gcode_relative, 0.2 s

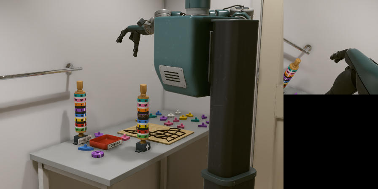R 617 -134 475, 49 13 -86, 85 15 50, 96, tips 15 -12 123, 24 105 124, 6 106 125, -10 40 66, -22 39 60. Base. Camera -722 771 557, 79 -58 -18, -59 -81 0

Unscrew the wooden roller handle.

G91 G1 X-15.7 Y-16.3 Z-33.8 A6.2 B9.8 C-10.1 S96.0
